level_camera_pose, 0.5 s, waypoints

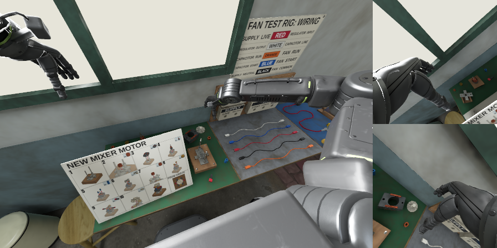R 120 425 463, 0 100 0, -31 0 95, 81, tips 13 -9 104, 20 83 105, 5 87 105, -9 34 56, -18 33 50. L -305 173 292, 0 100 0, 31 0 -95, 81, tips 13 10 103, 18 -89 104, 3 -90 105, -11 -90 102, -24 -88 86. Base. Camera 1460, 0 75 66, 100 0 0
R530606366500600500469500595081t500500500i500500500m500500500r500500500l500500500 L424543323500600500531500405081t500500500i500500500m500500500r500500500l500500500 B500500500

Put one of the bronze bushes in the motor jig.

R533628365499600503454497589046t500515501i500478500m500476500l500500501
